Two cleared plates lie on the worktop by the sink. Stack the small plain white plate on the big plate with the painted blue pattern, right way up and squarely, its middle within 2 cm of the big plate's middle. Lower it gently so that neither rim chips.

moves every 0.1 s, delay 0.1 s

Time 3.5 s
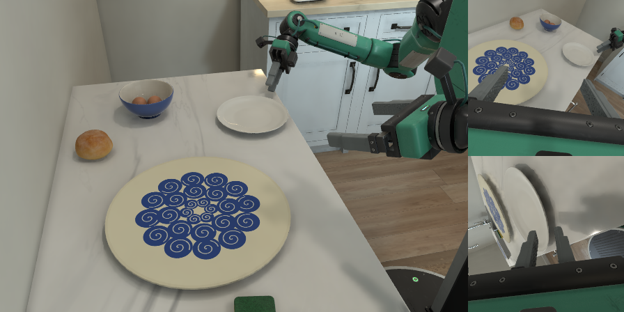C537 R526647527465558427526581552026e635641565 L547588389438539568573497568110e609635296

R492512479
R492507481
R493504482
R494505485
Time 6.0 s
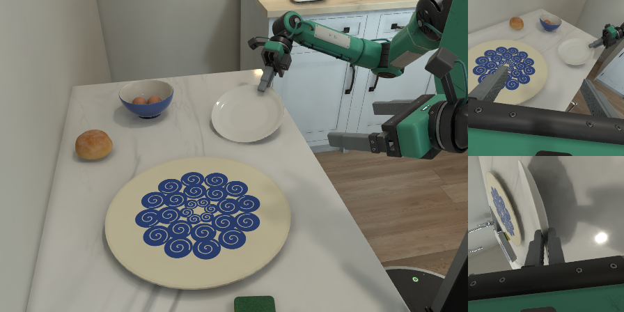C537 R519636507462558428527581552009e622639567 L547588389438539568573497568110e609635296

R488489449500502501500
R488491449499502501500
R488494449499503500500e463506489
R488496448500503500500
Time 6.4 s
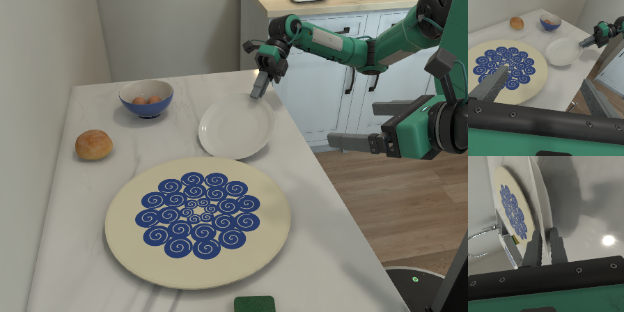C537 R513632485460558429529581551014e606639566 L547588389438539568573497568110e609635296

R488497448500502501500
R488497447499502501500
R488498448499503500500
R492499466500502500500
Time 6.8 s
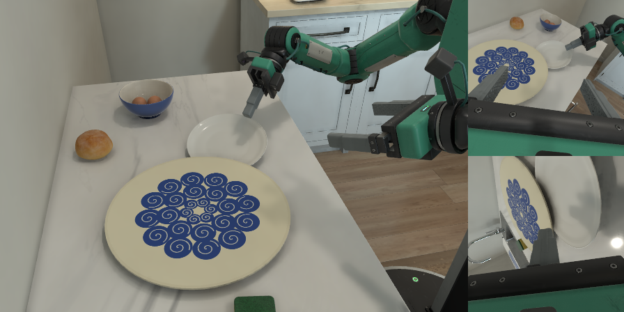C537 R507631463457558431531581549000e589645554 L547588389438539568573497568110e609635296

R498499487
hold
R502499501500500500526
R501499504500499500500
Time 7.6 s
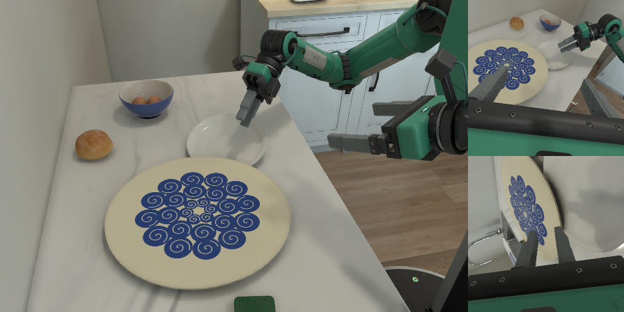C537 R505631464460559430529581551026e591641559 L547588389438539568573497568110e609635296

R502501550502491500500e519481524
R502504549502491500500e519486518
R502508546502491500500e516490513
R501511535502492500500
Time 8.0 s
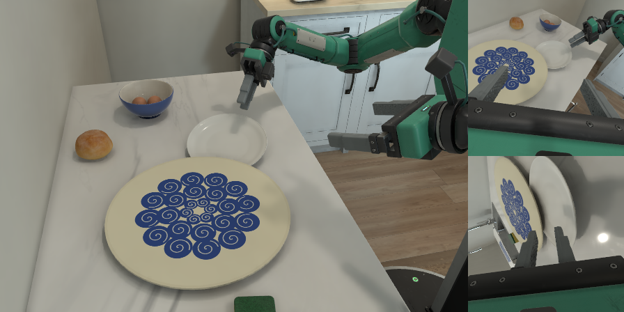C537 R506632486469561427522579557026e599634568 L547588389438539568573497568110e609635296

R501513518501495499500
R501510506501497499500
hold
R501500499
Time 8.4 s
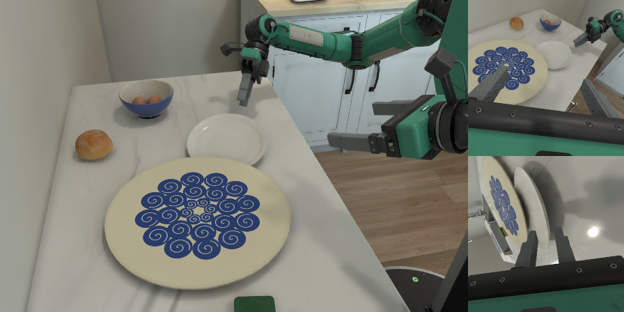C537 R506637493475562426518578559026e601634568 L547588389438539568573497568110e609635296

hold
hold
R499502496
R497507489499500501500
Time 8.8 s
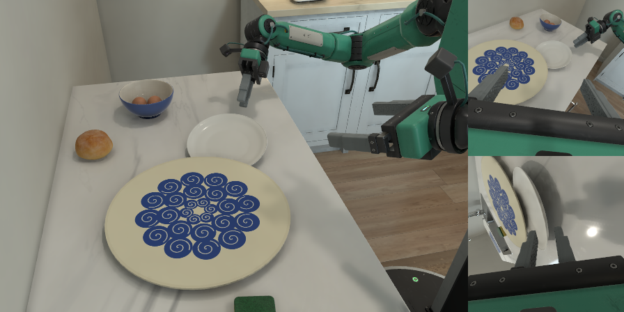C537 R506637492475562426518578560026e600634568 L547588389438539568573497568110e609635296

R495511484
R495513482
R496511484
R498508488
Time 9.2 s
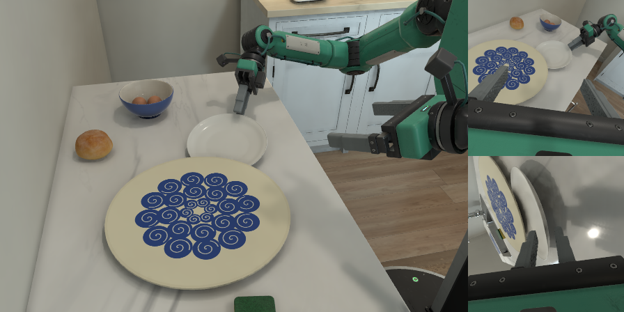C537 R503643485475562425518579559026e598638564 L547588389438539568573497568110e609635296

R499505493
hold
R501499499
hold
R501499500500500500474
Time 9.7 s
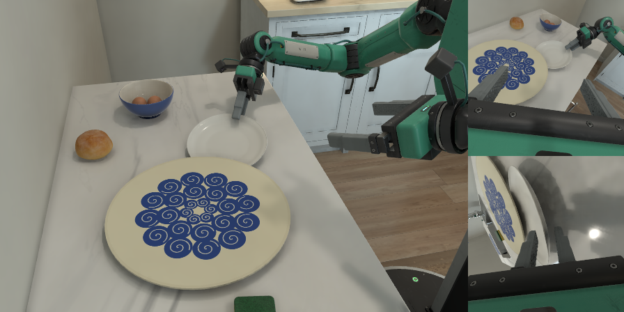C537 R502644484475561425518579559026e597639563 L547588389438539568573497568110e609635296

hold
hold
hold
hold
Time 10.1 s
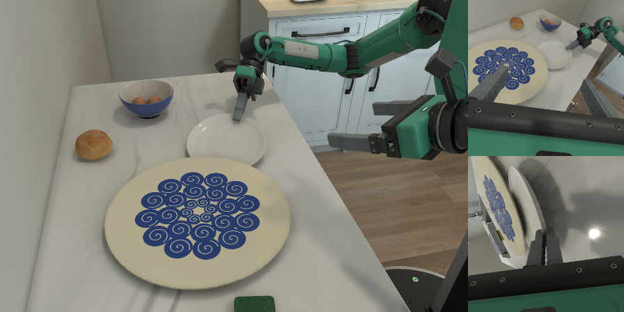C537 R502644484475561425518579559004e597639563 L547588389438539568573497568110e609635296

hold
R502498503
R503498508
R505498514
R506498519
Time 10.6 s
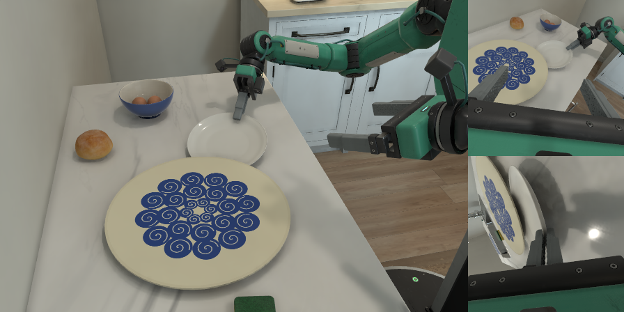C537 R503644486475561425518579559004e599637565 L547588389438539568573497568110e609635296

R506498522
R506496523
R506490521500501500500
R505482516e504494505
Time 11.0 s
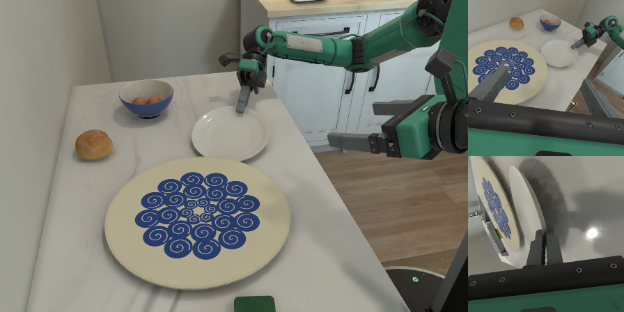C537 R505643496475562426518578559004e604634569 L547588389438539568573497568110e609635296

R502477502499501500500
R499475488499502501500
R497479474498503501500
R496484464497503501500
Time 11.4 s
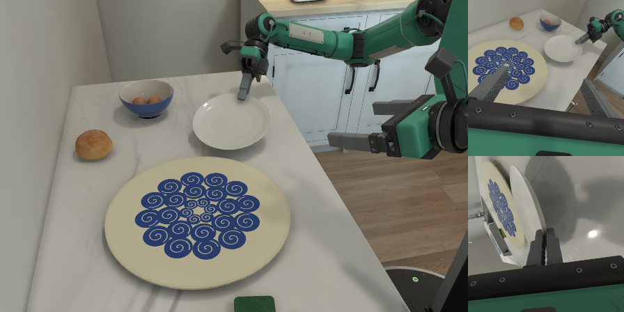C537 R505635495473562427520578559004e600632570 L547588389438539568573497568110e609635296

R495489457498504501500
R494492453498504501500
R494494449497504501500e472517475
R494495447497504501500e471520470
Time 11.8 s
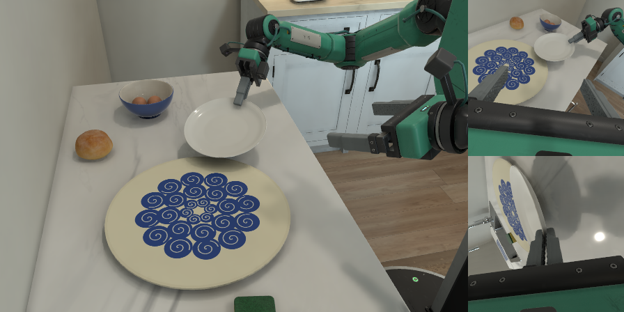C537 R502631477468561428523579557004e590635563 L547588389438539568573497568110e609635296

R494496447498505501500e471520466
R494497447498505501500
R494498446497504501500
R494499446497504501500
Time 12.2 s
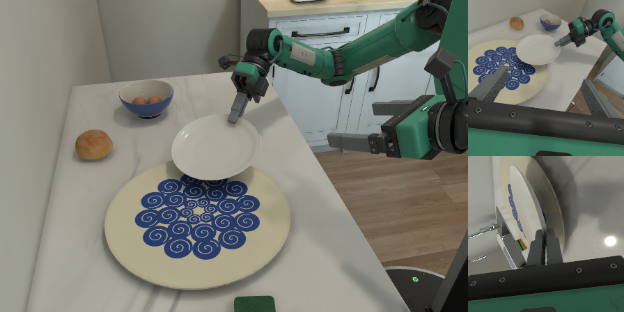C537 R499631454462560430527580554004e577643548 L547588389438539568573497568110e609635296

R494500446497505500500
R495501448498505501500
R496503452498504501500
R497505460498502501500
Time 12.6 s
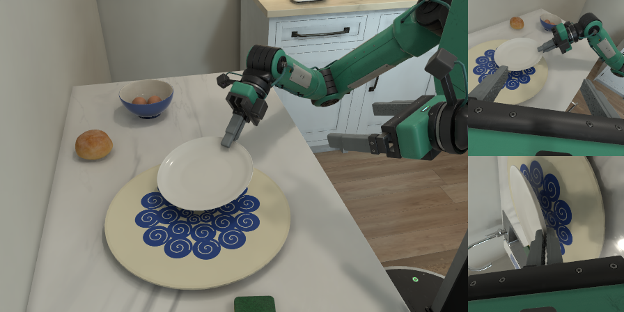C537 R495632431456559432531581550004e568650529 L547588389438539568573497568110e609635296

R498507475498501501500
R500509488
R501509497
R501506500
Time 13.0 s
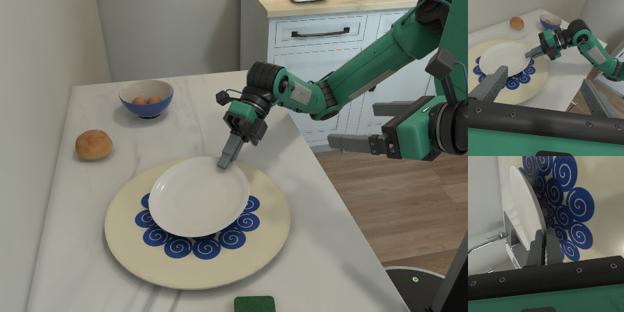C537 R494636422455558432532581549004e568653523 L547588389438539568573497568110e609635296

R501503500
hold
hold
hold
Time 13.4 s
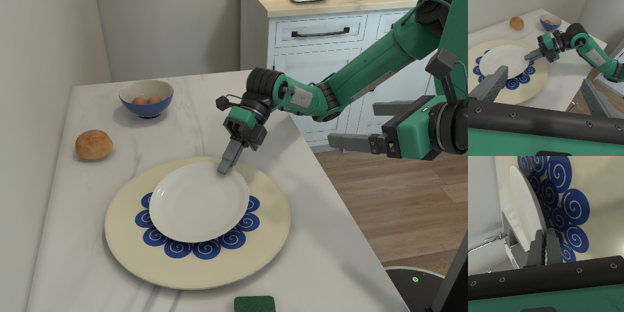C537 R494638422455558432532581549004e568653523 L547588389438539568573497568110e609635296

hold
hold
R502497502
hold
R501498501
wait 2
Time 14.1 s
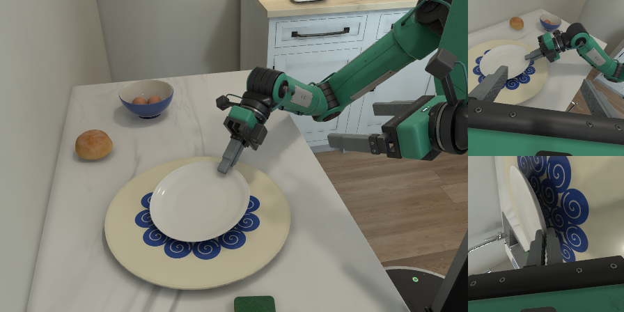C537 R494638422455558432532581549004e568653523 L547588389438539568573497568110e609635296

hold
R501500501
R501502501
R501504500
R501504500
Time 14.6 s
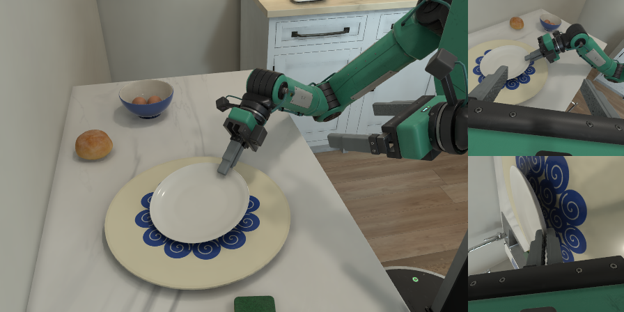C537 R494639422455558432532581549004e569654523 L547588389438539568573497568110e609635296

R501504500
R502504501
R502505501
R501506501
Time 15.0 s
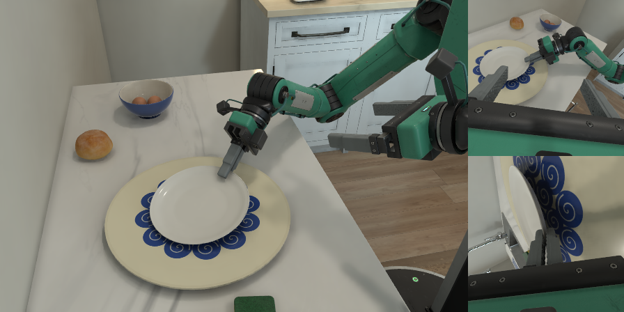C537 R494641422455557431531582548004e571655524 L547588389438539568573497568110e609635296

R500505500
R500505500
R501505500
R502505500
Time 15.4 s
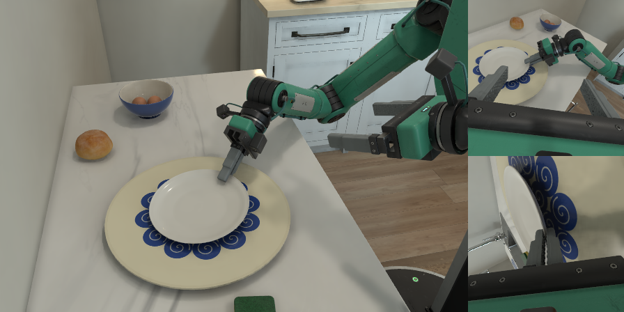C537 R494644422455557431531582548005e572655524 L547588389438539568573497568110e609635296

R501505500
R501506500501500499500
R501506500
R501499500500500500500
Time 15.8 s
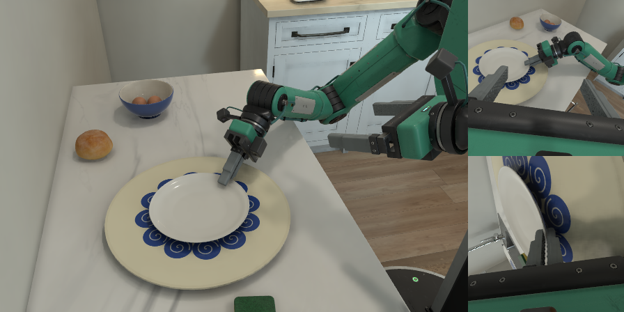C537 R494646422455557432531582548005e573656524 L547588389438539568573497568110e609635296

hold
hold
hold
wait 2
R501499501500500499510
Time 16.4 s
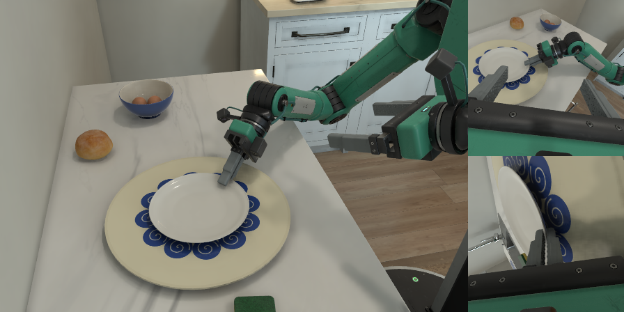C537 R494646422455557432531582548005e573656524 L547588389438539568573497568110e609635296

R501499501500500499508
hold
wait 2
R503499503
R505496506
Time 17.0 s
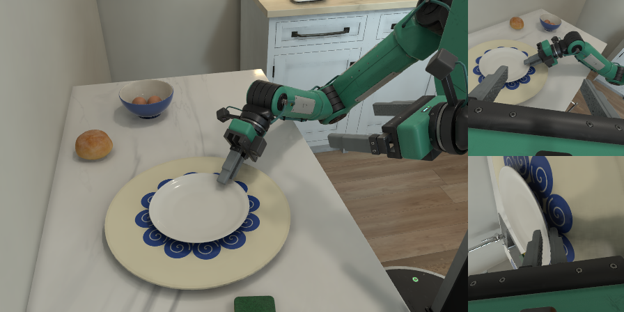C537 R494645422455557432532582548012e573656524 L547588389438539568573497568110e609635296

R509489513501500500500
R512482519502500499500
R515477523505500497500
R517472526508500494529
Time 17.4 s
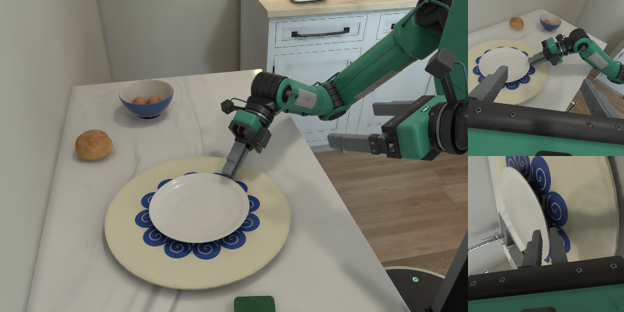C537 R498640428456560433533580550013e572653530 L547588389438539568573497568110e609635296

R517468525510500492500
R516465523512500492540
R514465521512500492534
R513464519511500493540
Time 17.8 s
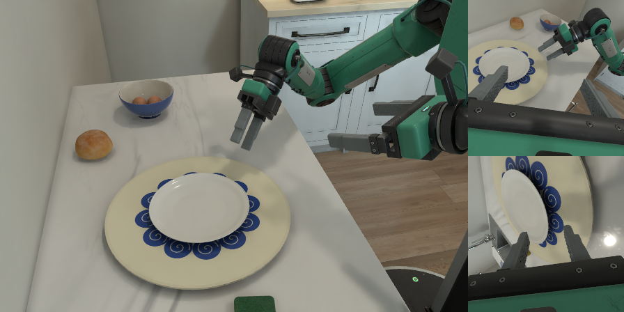C537 R505626439462574444541568561073e561642533 L547588389438539568573497568110e609635296

R510471514508499494534
R506480508506499496500
R503489504
R502495501501500499500
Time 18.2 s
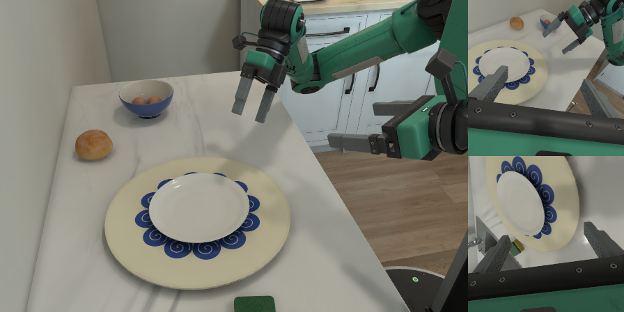C537 R508616444468582452545558568110e554634533 L547588389438539568573497568110e609635296

hold
hold
hold
hold
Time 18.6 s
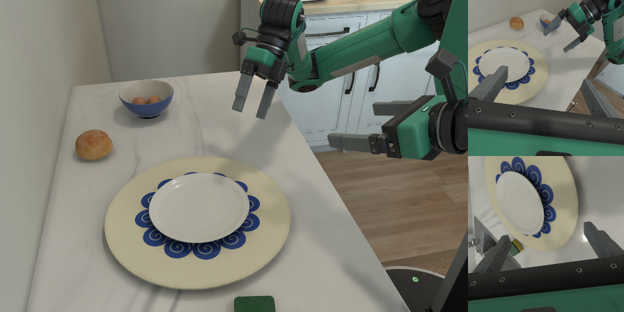C537 R509616444469582452546557568110e554634532 L547588389438539568573497568110e609635296

hold
hold
hold
hold
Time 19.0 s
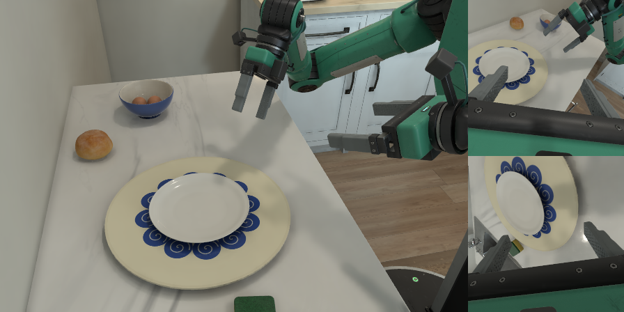C537 R509616444469582452546557568110e554634532 L547588389438539568573497568110e609635296

hold
hold
hold
hold
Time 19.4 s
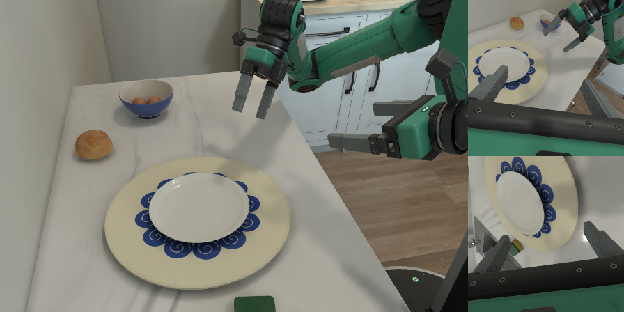C537 R509616444469582452546557568110e554634532 L547588389438539568573497568110e609635296

done
